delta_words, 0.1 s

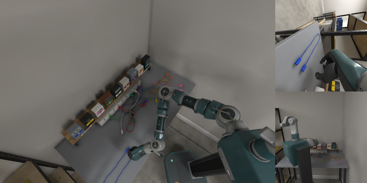R -42 1018 179, -56 72 41, -61 -3 -79, 19, tips 15 23 124, 15 71 125, 7 43 74, -10 40 66, -22 39 59. Base. Camera 1119, 0 83 55, 100 0 0

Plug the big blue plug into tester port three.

R left 9 down 5 away 3 cw 19 open 1t500500500i500501500m500500499r500500499l500500500 B500500500
